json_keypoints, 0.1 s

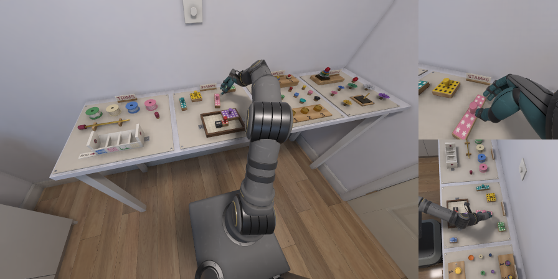R 605 -82 73, 13 56 -82, 97 -23 0, 29, tips 13 19 105, 18 60 106, 4 60 105. Camera 12 140 476, 60 -15 -79, -25 -97 0
{"arm": {"points": [588.7, -149.7, 170.5, 581.0, -76.3, 72.8, 628.5, -87.8, 72.7], "thumb": [12.8, 18.7, 104.8], "index": [18.0, 60.1, 105.7], "middle": [3.8, 60.3, 105.2]}}

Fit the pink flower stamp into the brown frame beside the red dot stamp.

{"arm": {"points": [591.7, -133.7, 155.3, 583.7, -60.3, 57.5, 631.5, -71.8, 57.4], "thumb": [13.0, 19.1, 104.8], "middle": [3.8, 60.4, 105.1]}}
